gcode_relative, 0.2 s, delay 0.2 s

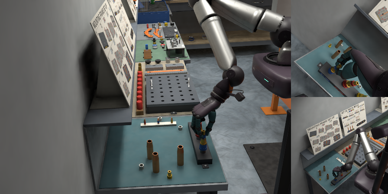R 394 128 110, 3 7 -100, 99 17 4, 8, tips 13 35 125, 24 59 126, 5 56 125, -10 43 56, -22 42 51. Base. Camera 651 1075 753, -5 -89 -45, -100 8 -6

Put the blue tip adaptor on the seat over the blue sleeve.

G91 G1 X-1.4 Y1.6 Z-1.2 A-0.5 B0.1 C-22.3 S0.0
